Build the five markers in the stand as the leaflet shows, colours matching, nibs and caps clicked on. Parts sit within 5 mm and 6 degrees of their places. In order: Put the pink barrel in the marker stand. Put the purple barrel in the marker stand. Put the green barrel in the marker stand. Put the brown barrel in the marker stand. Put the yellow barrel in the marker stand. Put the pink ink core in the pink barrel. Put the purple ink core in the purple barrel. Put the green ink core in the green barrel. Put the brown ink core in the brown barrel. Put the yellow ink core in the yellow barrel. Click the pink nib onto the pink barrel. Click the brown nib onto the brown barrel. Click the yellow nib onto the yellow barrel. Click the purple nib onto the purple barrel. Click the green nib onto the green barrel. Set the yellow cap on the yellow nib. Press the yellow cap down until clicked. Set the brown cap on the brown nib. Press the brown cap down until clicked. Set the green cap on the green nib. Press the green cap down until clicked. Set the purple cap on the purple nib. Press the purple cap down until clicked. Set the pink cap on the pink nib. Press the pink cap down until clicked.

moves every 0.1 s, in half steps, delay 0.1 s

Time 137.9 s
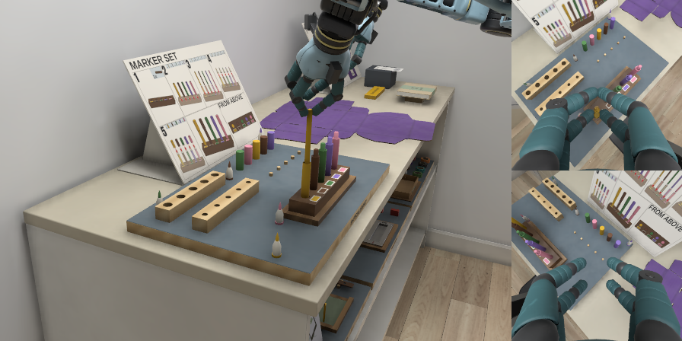C523 R550555547449584482468500595027t519478631i519522631m481522631r481478631e653525561 L528558466483584551595500532000t519508631i519494631m481489632r481511631e537490364

L502556499
L502576499e483526523
L501592498e479542524
L501594498e478558520
L503580497
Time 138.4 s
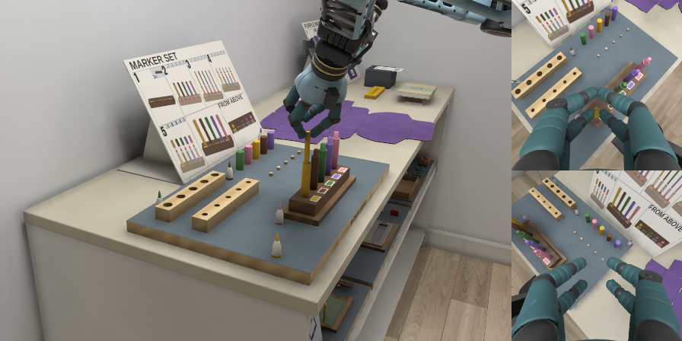C523 R550555547449584482468500595027t519478631i519522631m481522631r481478631e653525561 L528571466483584551595500532000t519508631i519494631m481489632r481511631e533495368

L503562497
L503538497
hold
hold
hold
